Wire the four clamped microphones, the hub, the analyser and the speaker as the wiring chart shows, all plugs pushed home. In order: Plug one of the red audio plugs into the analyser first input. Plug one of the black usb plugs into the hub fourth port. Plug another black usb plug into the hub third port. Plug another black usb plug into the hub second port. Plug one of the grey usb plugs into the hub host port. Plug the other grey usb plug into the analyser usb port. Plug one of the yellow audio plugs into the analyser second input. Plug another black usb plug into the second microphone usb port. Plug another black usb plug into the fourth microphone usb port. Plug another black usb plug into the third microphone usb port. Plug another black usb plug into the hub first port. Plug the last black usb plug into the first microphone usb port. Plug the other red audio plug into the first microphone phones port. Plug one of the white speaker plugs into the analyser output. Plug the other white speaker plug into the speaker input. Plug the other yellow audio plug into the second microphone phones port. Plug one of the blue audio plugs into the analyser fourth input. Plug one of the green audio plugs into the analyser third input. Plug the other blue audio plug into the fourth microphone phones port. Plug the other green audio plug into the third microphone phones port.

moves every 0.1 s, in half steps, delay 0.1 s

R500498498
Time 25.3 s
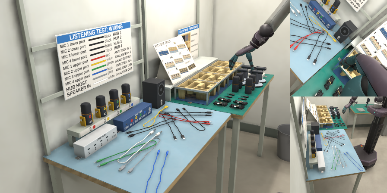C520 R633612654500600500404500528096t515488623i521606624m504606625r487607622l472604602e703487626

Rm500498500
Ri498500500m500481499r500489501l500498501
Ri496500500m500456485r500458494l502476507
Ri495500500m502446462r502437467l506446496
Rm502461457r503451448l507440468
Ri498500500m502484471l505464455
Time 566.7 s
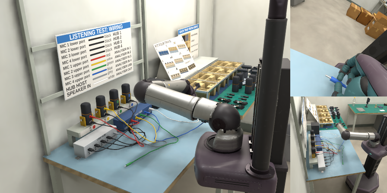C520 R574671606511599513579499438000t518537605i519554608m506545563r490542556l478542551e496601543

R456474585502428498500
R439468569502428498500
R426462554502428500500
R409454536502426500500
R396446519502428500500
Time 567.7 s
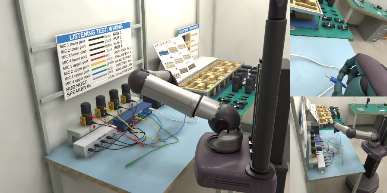C520 R541655625494599516594500534000t518537605i519554608m506545563r490542556l478542551e491583524

R360448508505430503500
R361460518507436506500
R368472524509444508500
R384482529508454510500
R402490529508464510500
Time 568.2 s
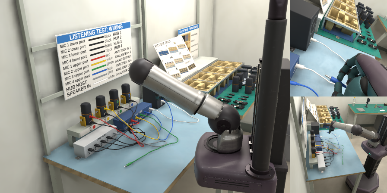C520 R513645627485598515569500573000t518537605i519554608m506545563r490542556l478542551e494571513

R425494525506474509500
R443496519504480509500
R465496511e503498507
hold
Rt501514492i504484488
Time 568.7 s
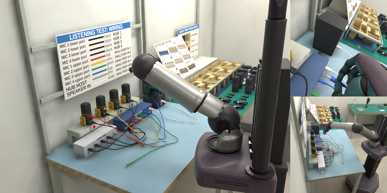C520 R496644632477596514553500585000t518537605i519554608m506545563r490542556l478542551e497568516

hold
R502498498502500500500
hold
hold
hold
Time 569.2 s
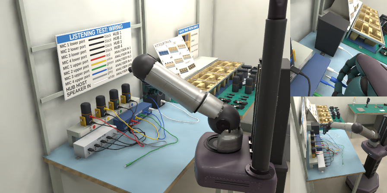C520 R496644632476596515553500585000t518537605i519554608m506545562r490542556l478542551e497568515

R486502509497500495500
R467504522492500490500
R446508534491500486500
R436512542491500486500
R434512542492500488500
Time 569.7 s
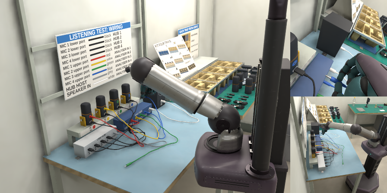C520 R490645636481598512553500585000t518537605i519554608m506545562r490542556l478542551e494575520

R441512539
R453510531
R465508521
R479504512
hold
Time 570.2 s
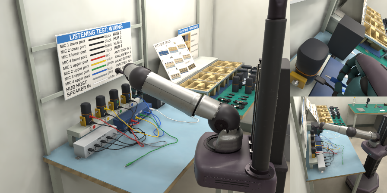C520 R480647643486599509553500585000t518537605i519554608m506545562r490542556l478542551e493584527

hold
hold
Rt501514493i504483487
hold
hold
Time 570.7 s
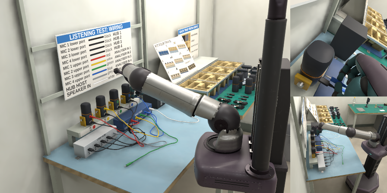C520 R479647643485599509553500585000t518537605i519554608m506545562r490542556l478542551e493584528

hold
R502496498
hold
hold
hold
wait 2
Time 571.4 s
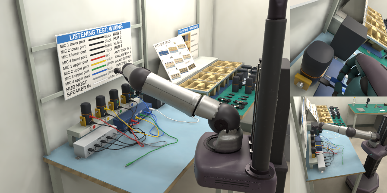C520 R479647643485599509553500585000t518537605i519554608m506545562r490542556l478542551e493584528

R498498500
R496498501
R496498501
R495498503
R493498503
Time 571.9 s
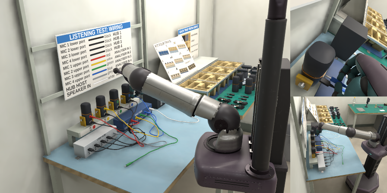C520 R478647643485599509553500585000t518537605i519554608m506545562r490542556l478542551e493584528

R493498505
R493498505
R493498505
hold
R496498501
